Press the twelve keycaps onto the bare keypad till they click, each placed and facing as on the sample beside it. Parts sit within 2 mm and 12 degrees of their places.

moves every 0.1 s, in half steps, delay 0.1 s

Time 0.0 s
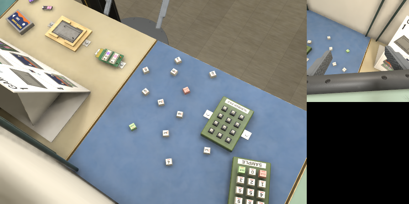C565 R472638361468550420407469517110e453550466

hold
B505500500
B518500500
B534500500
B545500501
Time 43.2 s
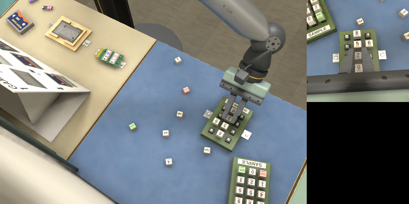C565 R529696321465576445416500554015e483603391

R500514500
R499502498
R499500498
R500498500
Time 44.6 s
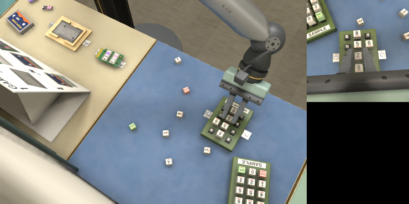C565 R529695321466577447416500554019e482602391

R497478505500502500500
R493476517500504500500e489484505
R481482539500510500500e484474509
R467492564500518500500e486466515
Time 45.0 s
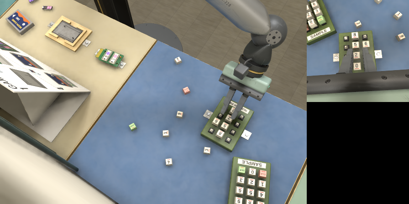C565 R527691323465577447417500556019e481599392

R456498590500526500500e485460519
R446500606502530499500e484456524
R445500615502532499500e485456525
R443502617502534501500e487460525
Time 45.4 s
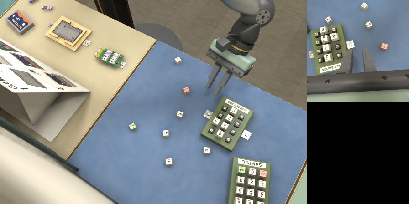C565 R517690344456578455429501571019e477590396

R443504615502534501500e486464523
R444506611500532500500e487470521
R452518598500528500500e493482512
R464528580502522499500e499496502
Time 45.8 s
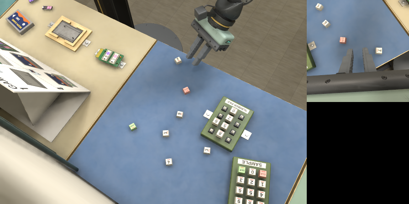C565 R505691368447578466448501585019e474582401

R478528551502514501500
R487522527502508501500
R497514509
hold
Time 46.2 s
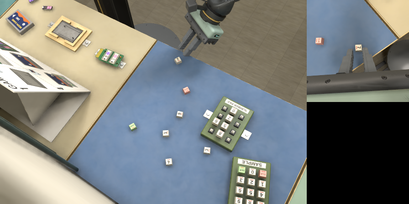C565 R501696378443578472456500590019e475582401

hold
R500500500
R498502499500500500511
R490508495
R483516491
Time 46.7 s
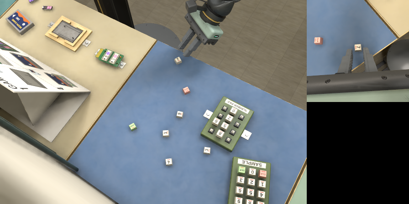C565 R500697378444578473456500590030e475583401

R478524490
R478526490
R483520493
R490514495
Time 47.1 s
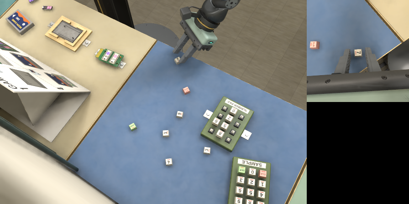C565 R496701375443578473456500590030e474585399

hold
hold
hold
R500500500500498500470
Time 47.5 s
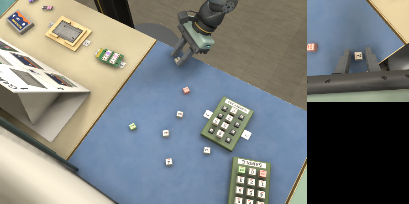C565 R495703375443578473456500590030e474586398

hold
hold
hold
R500498500
R500490500
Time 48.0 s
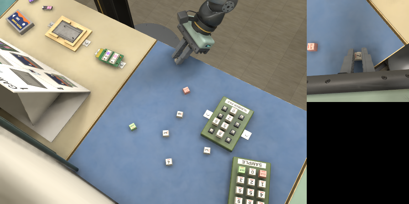C565 R495703375444578472455500589015e474586398

R500478500
R505464494500496500500e486478517
R508452485498488501500e485472521
R514452469497474503500
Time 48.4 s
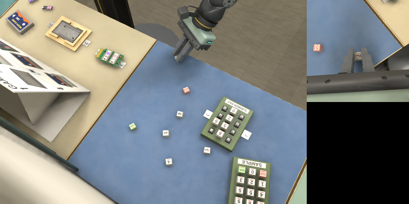C565 R496697374445578471453500588015e472583400

R520456454497462505500
R527472444496452507500
R531486436493446506500
R532496434493444504500e487498500
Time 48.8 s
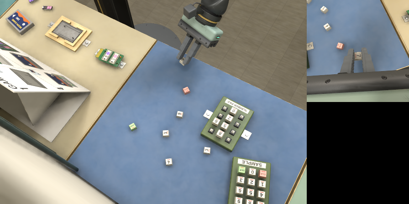C565 R501689363453575453428499570015e471577405

R531498436494442502500e478502496
R531500436496442501500
R533500436496444501500
R533502436496442501500
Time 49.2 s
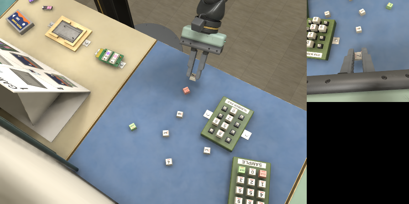C565 R508689349476572435406499534015e467577405

R531502436498442499500
R532500438501442498500e455508490
R533500438502442499500e454514487
R533500436502442499500
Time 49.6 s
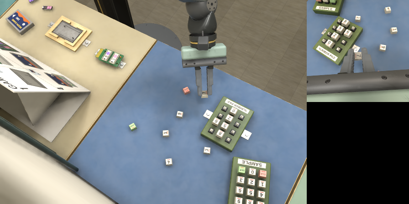C565 R515689335506571430400499491015e460578403

R533502438504444499500
R532502438506444500500
R532502438507442502500
R532502438507442502500
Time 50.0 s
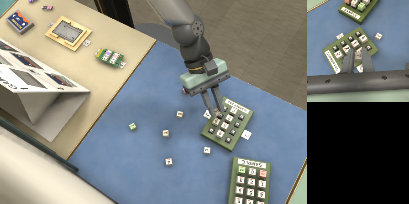C565 R522689322533574441413500451015e456581400

R532500440505446503500
R528502448504454505500
R521508460504462505500
R513512475503476503500
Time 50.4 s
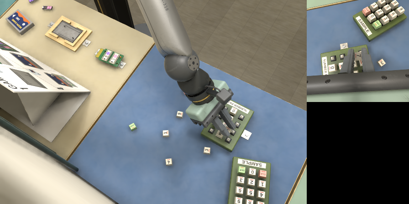C565 R528690309550577460438499422015e469586397

R505512488502488499500
R501508498500496500500
hold
R501500502500500500500
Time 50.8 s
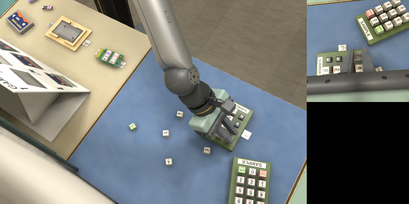C565 R529692307552578465445500416015e471591394

hold
R500500500
R500506500
R500512500
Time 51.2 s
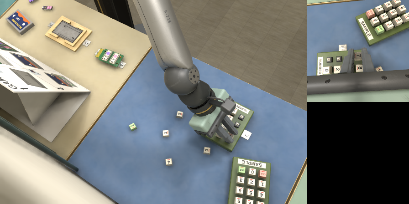C565 R530692307552578466445500416015e471591394

R500514500
R500514500
R500516500
R500516500
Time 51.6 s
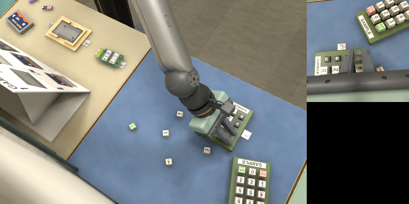C565 R529695307552578466445500416015e471593393

R500518500
R500526500
hold
hold
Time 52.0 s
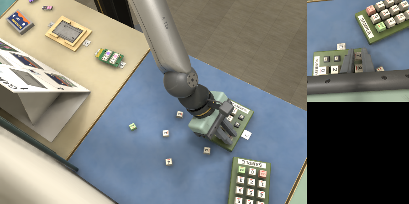C565 R529696307553577465445500416015e469594392

R502512499
R502500499
R502498499
hold
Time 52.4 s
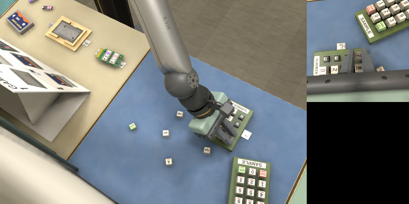C565 R529696307552578466445500416015e470594392

hold
R502496499500500500510
R500496500500500500504
R500498500
hold
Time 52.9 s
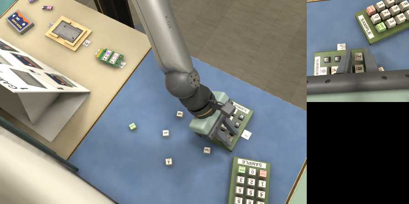C565 R530695307552578466445500416018e471594393

R500498500
R500488500
R499480502
R495476504500504500500
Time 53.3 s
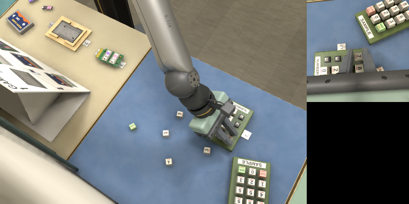C565 R530694307552578466445500416019e471593393

R486480510501514502500
R477488520503526503500
R467496529504540505500
R456500534506552505500
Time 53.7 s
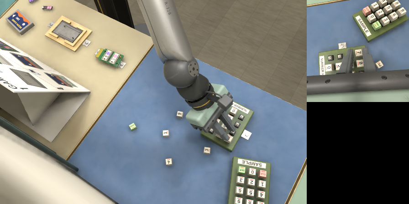C565 R527690310548579461437500423019e472587397

R452500542506556505500
R446500543503558503500
R446500543501560502500
R447502545498560501500
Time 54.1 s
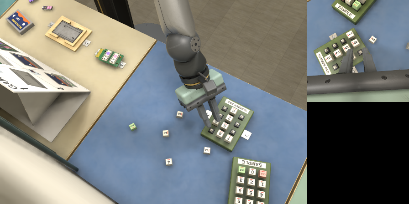C565 R516690318527581448411500454019e479577407

R447502547496560499500e556480546
R445504546494560500500e557488543
R452514542492554502500e546498528
R458526535492546502500e532508509
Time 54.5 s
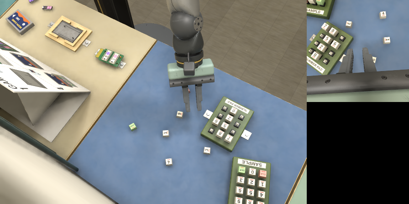C565 R505690328502580440400501498019e490572417

R470532526494532502500
R484528515496518501500
R493518506498508501500
R499508502
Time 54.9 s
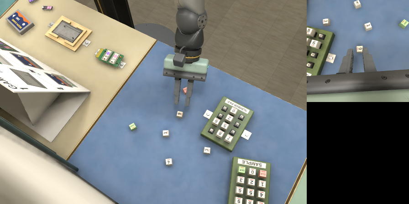C565 R498696334485577438403500524019e494574417

hold
hold
R497510490500500500511
R494518481
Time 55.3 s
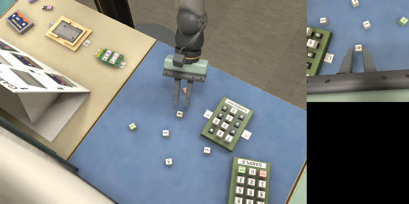C565 R497697334485576437403500525019e494575417

R493524475
R495524476
R495520485
R497512490
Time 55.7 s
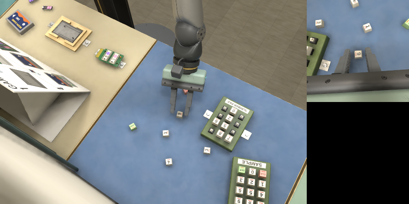C565 R496702329484577438403500525030e495579412

R499506496
hold
hold
hold
R500500500500500500470
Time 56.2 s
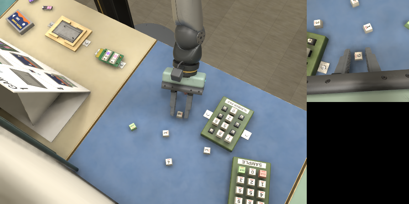C565 R496703328484577438403500525030e494581410

hold
hold
hold
R500494500
R500484500
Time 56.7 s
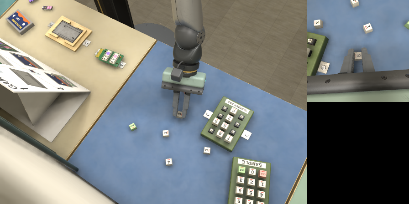C565 R496703328484577438403500525015e494581410

R500470500502496499500
R504458499504492501500
R507452496506482500500
R512456492512468498500
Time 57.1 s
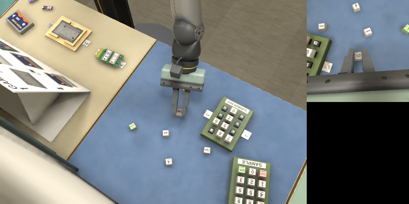C565 R496697328486577438402500522015e494577414

R517468487516456499500
R530480483515448500500
R534492481511446501500
R527496477506444500500
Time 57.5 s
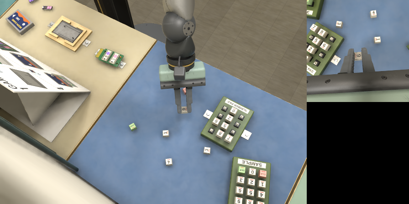C565 R501690325505583445400499490015e498574419

R535498477502444499500
R539500478499444498500
R541500475494444495500e457518461
R542500475489444491500e454522459
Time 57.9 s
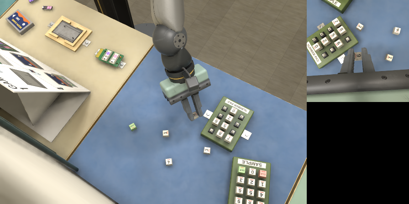C565 R508689321526585454413500451015e488576412

R541500475488448489500e458528458
R535506479490456488500
R526510484493470490500
R516512489496482493500
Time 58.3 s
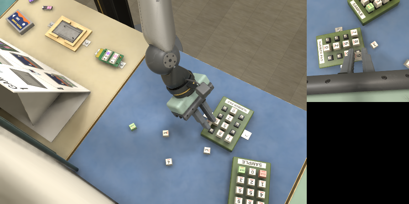C565 R517690315548579462438500421015e480582403

R507508496
hold
R501500502500500500500
hold
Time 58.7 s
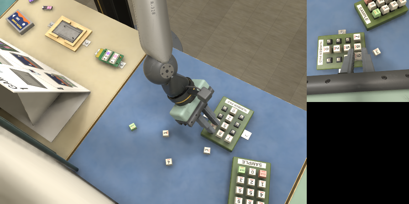C565 R519691314554577465445500417015e478585400

hold
R500508500
R500516500
R500516500
R500514500
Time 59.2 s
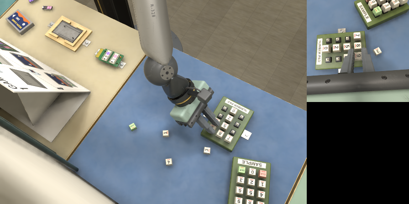C565 R519694314554577465445500417015e478586400

R500514500
R500516500
R500524500
R500526500
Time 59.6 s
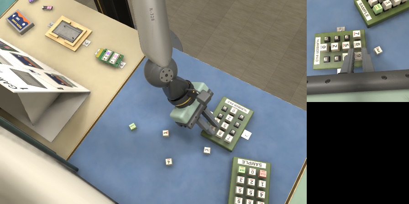C565 R519696314554576464445500417014e477587398

R500528500
R500526500
R500514500
R500502500
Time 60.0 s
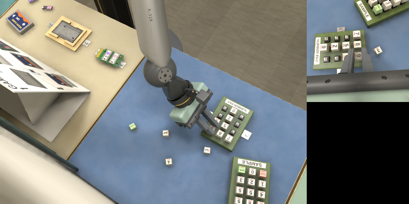C565 R519696314555576464445500416014e477587398

R500500500
hold
hold
R500498500500500500510
hold
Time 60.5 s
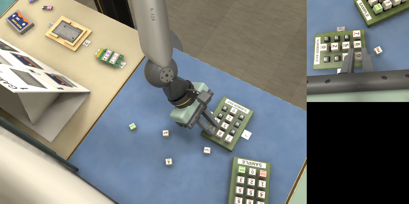C565 R519696314554577465445500417014e478587399

hold
hold
R502498506
R498498509502498499493
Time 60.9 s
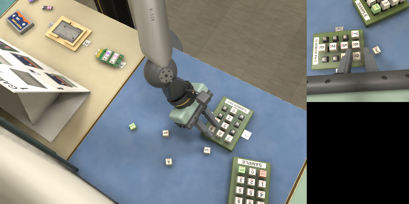C565 R518695313553577464444499417024e478587398

R493494512
R484492511
R481484512
R479474515500500500500
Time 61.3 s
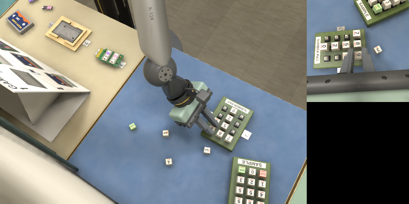C565 R518695314554576464445500417016e477586399

R474472512500508500500
R476484505502518501500
R468492503502530499500
R454494506500544500500
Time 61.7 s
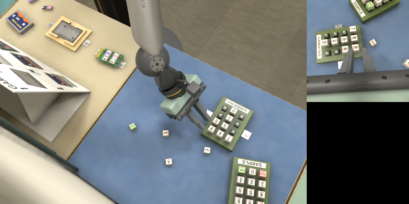C565 R512690316550577459437500422017e475581403

R442500507500554500500
R438502508500558500500
R436504509500558500500
R438506510501558502500
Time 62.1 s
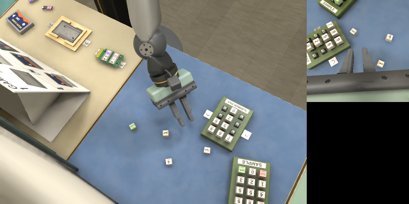C565 R499690318530576443411501454017e474575408

R444512508499554502500
R451522504498546501500
R465526502498534501500
R477524501498520501500
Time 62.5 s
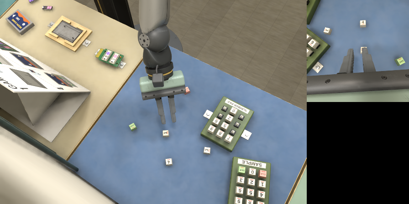C565 R488694320507576436401500489017e491577412

R490516501500510500500
hold
hold
hold
R501510489500500500513
